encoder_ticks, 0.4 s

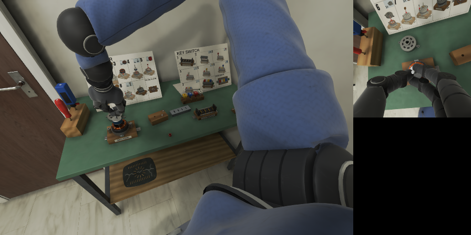R joints 128 32 -115 133 -72 -5 -50, 663 -123 169, 44 -3 -90, -49 -85 -21, 0, tips 0 -8 175, 15 10 178, -15 3 175. Torso joints 569. Base. Camera 120 -56 570, 57 -45 -69, -62 -79 0
3503,2415,741,3562,1234,1992,1477,0,0,-8,175,15,10,178,-15,3,175,569,0,0,2048

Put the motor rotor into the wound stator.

3487,2416,734,3565,1236,1971,1477,0,0,8,167,15,-10,169,-15,-4,171,570,0,0,2048
